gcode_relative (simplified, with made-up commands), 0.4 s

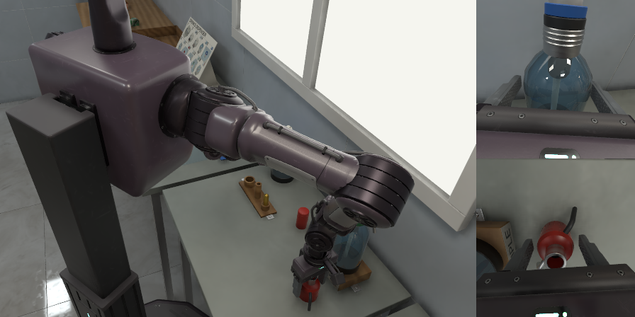R 222 -427 39, 0 0 -100, -90 44 0, 74. L 632 -126 104, 70 -68 -21, -70 -72 -1, 110. Base. Camera -394 -595 927, 66 44 -61, 57 -82 2

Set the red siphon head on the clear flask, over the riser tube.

T1 G91 G1 X0.0 Y-0.3 Z-0.2 A0.0 B0.0 C-0.6 S41.9
T2 G91 G1 X0.0 Y0.1 Z-0.4 A0.0 B0.0 C0.0 S72.0
